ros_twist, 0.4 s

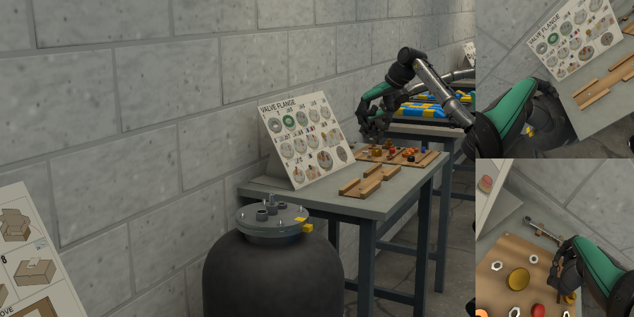R 671 -92 46, 0 0 -100, 100 9 0, 5, tips 17 32 106, 18 60 108, 6 44 65, -10 41 57, -21 40 52. L 340 400 231, 0 -1 -100, -99 -17 1, 44, tips 15 -17 125, 24 -76 125, 6 -77 125, -10 -40 66, -22 -39 60. Base. Camera -549 1797 567, 70 -66 -26, -69 -72 -3

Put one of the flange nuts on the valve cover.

right_twist: {linear: {x: -0.205, y: 0.001, z: 0.068}, angular: {x: 0.01, y: 0.01, z: 0.26}}
right_gripper: {position: 0.000}
right_thumb: {thumb_x: 0.000, thumb_y: 0.000, thumb_z: 0.000}
right_index: {index_x: 0.000, index_y: 0.000, index_z: 0.000}
right_middle: {middle_x: 0.000, middle_y: 0.003, middle_z: -0.004}
right_ring: {ring_x: -0.002, ring_y: 0.002, ring_z: -0.001}
right_little: {little_x: 0.000, little_y: 0.000, little_z: 0.000}
left_twist: {linear: {x: 0.000, y: 0.000, z: 0.000}, angular: {x: 0.00, y: 0.00, z: 0.00}}
left_gripper: {position: 0.044}
left_thumb: {thumb_x: 0.000, thumb_y: 0.000, thumb_z: 0.000}
left_index: {index_x: 0.000, index_y: 0.000, index_z: 0.000}
left_middle: {middle_x: 0.000, middle_y: 0.000, middle_z: 0.000}
left_ring: {ring_x: 0.000, ring_y: 0.000, ring_z: 0.000}
left_little: {little_x: 0.000, little_y: 0.000, little_z: 0.000}
cmd_vel: {linear: {x: 0.000, y: 0.000}, angular: {z: 0.000}}
